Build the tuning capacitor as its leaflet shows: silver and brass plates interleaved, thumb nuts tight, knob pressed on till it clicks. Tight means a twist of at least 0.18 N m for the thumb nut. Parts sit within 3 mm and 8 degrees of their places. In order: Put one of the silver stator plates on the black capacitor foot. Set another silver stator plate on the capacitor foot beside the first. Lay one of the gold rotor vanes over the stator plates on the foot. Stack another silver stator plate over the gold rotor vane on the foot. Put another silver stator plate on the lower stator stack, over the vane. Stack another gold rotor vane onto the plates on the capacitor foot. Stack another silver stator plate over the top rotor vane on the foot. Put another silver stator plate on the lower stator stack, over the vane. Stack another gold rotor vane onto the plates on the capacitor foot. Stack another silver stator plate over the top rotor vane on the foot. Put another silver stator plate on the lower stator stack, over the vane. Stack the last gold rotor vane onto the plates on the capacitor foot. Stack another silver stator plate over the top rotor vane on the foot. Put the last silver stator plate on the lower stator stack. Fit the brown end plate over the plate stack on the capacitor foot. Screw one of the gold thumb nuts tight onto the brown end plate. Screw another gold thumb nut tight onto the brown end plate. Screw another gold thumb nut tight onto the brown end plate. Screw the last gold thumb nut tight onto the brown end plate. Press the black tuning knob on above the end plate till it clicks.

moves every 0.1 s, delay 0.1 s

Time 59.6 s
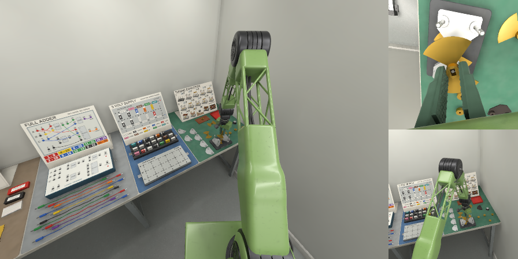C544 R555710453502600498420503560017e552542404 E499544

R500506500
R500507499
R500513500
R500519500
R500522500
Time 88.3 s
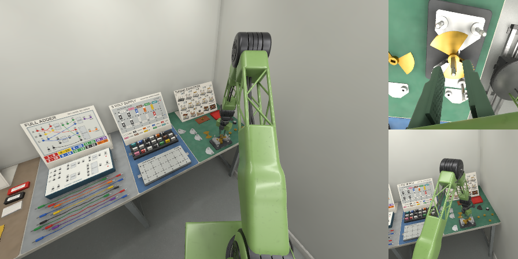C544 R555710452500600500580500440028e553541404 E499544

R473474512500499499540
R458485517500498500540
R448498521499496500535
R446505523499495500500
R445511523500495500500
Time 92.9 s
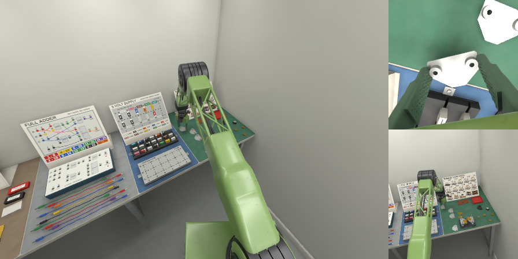C544 R474723485500600500590500456068e499570412 E499544

R555477484499512500500
R557481483499513500500
R557485483500513500500
R558488482500513500500
R558490482499513500500
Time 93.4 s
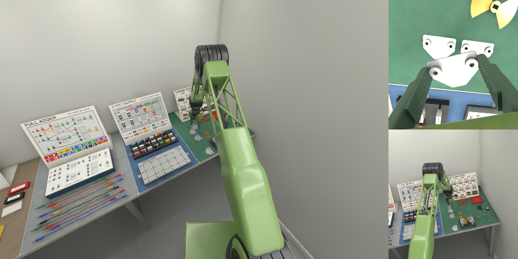C544 R505709477499600501578501438068e519553408 E499544

R559492483499514500500
R559494483499514499500
R559495483500513499500
R558496483500512500500
R558497482500511500500
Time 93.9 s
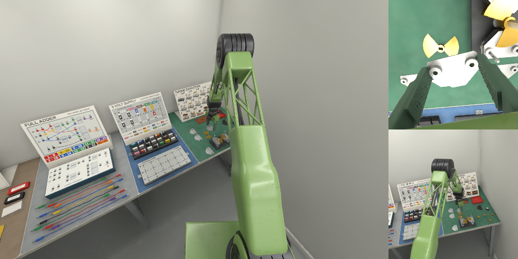C544 R537704467500600500560500420068e540543405 E499544

R555498484500509499500
R549499486499505499500
R536501490499502500500
R522503493500501500500
R510502496
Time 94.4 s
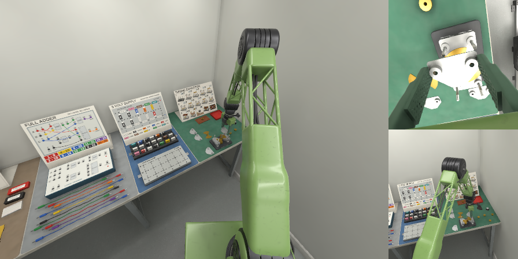C544 R562704460500600500549500413068e559540403 E499544

hold
hold
hold
R499504500499500500500
R500509500498501500500
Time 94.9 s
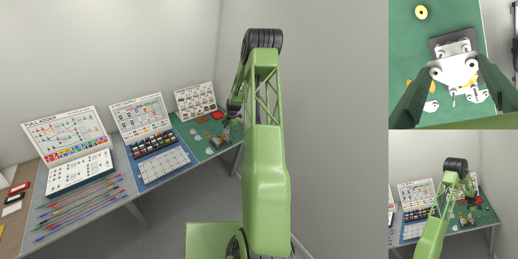C544 R566704459500600500548500412068e561540402 E499544

R500510501
R500508500
R500506500
R500506500
R500509500
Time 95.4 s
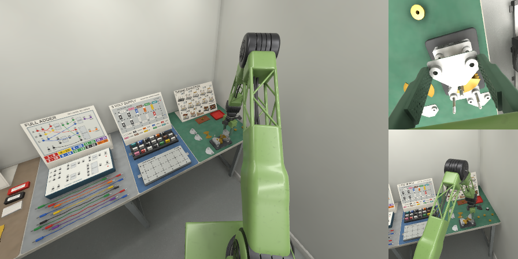C544 R566709459500600499548499412068e561543405 E499544

R500513500
R500517500
R500518500
R500514500
R500509500
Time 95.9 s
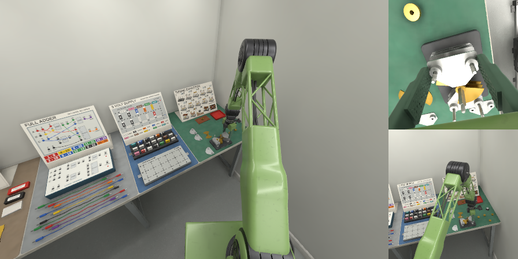C544 R566717459500600498548499412068e562549408 E499544

R500503500
hold
hold
hold
R500500500500500500500
hold
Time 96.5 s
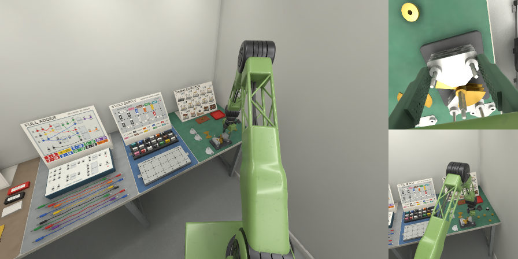C544 R566718459500600499548499412068e562550409 E499544

hold
hold
R500500500500500500510
R500500500500500500508
hold
hold
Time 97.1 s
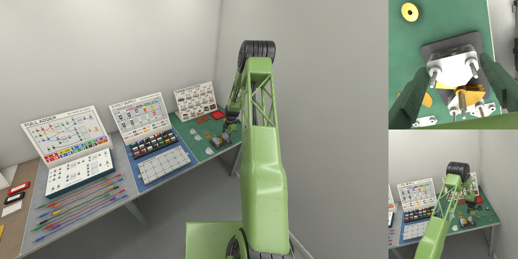C544 R566718459500600499548499412076e562550409 E499544

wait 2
R500492500
R500481500
R499467500
R496460500
R486461502
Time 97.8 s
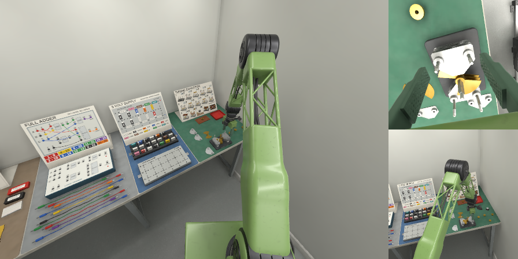C544 R566708459500600499548499412076e561544405 E499544

R473470504
R456487506500499500500
R443502508500498500500
R439515509
R440523509500499500500
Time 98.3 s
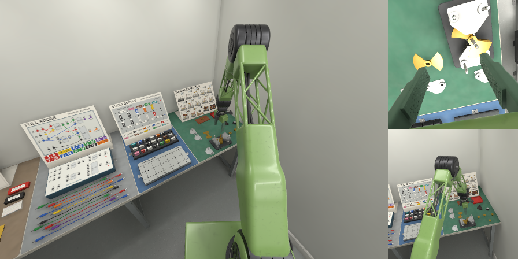C544 R545699462500600499549499413076e548537401 E499544

R442529508501499500500
R444533508501499500500
R450534508501499501500
R458534506
R472528504
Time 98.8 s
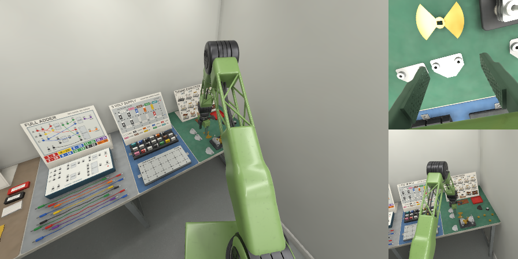C544 R518714465500600500550500414076e526550408 E499544

R485521502
R494510501
R498503500500499500500
hold
R501499500500500500500
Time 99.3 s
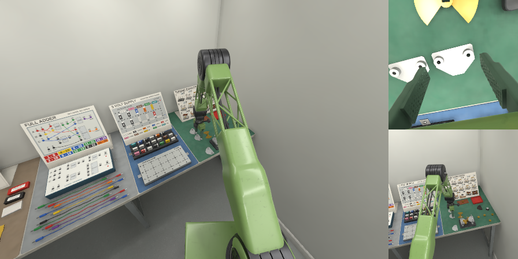C544 R509723466500600500551500414076e520559411 E499544

R500501500
R500507500
R499513500500499500500
R500516500
R500516500
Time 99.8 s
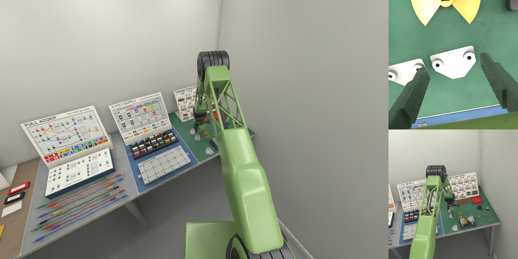C544 R509727466500600500552500414076e519561412 E499544

R500513500
R500509500
R500503500
hold
R500500500500500500486
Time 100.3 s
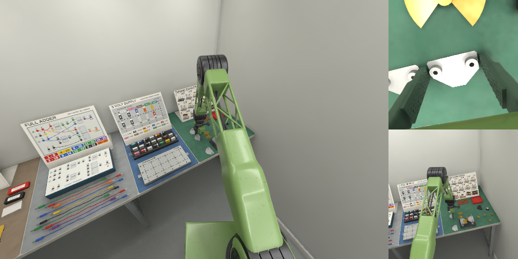C544 R509732467500600500552500414076e519565415 E499544

hold
hold
hold
hold
hold
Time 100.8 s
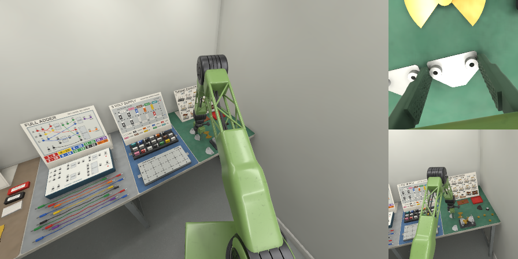C544 R509732467500600500552500414068e519565415 E499544

R500500500500500500492
hold
hold
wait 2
R500491500
R500482500500498500500
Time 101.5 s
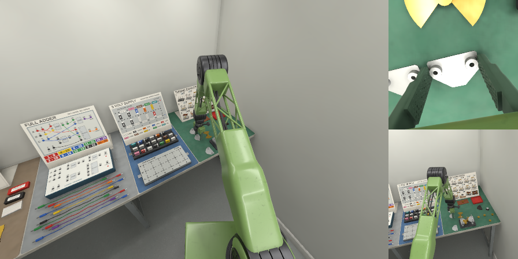C544 R509732466500600500552500414068e519565415 E499544

R504472498500492500500
R507468495500483500500
R509471495500473500500
R509478494500465500500
R509485495500462500500
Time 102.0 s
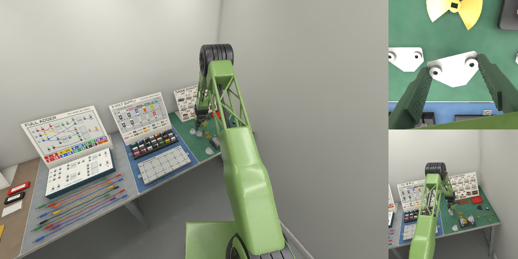C544 R511718465500600500571500430068e521554410 E499544

R510487494500462499500
R511488494500462499500
R511489493499461500500
R512490493499461500500
R512490493500462500500
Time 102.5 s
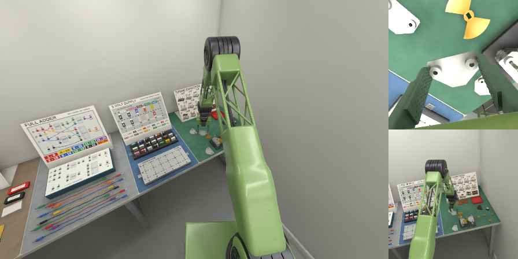C544 R517711462500600500600500495068e526546406 E499544

R512491493500462500500
R513492492500462499500
R513493492500461499500
R513493492500461500500
R514493492500462500500
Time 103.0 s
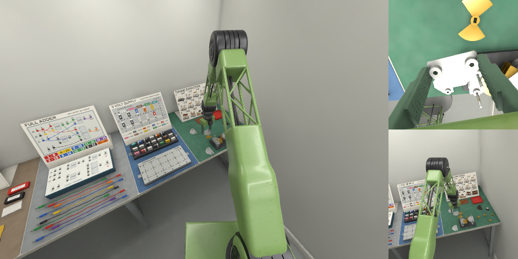C544 R524706458500600500578500562068e531541403 E499544

R514495492500462500500
R514496491500461500500
R515496492500461500500
R515496492500462499500
R515497491500462499500
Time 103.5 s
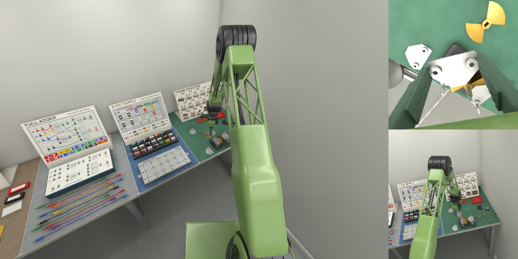C544 R532703453500600500517500599068e536537400 E499544

R517498489500462500500
R521499487500465500500
R520503488499476500500
R515506491499488500500
R508505495
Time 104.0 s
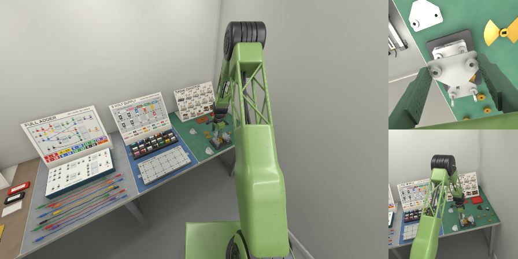C544 R542703447500600500454500589068e543534399 E499544

hold
hold
hold
R500505501501499499500
R500509501501499498500
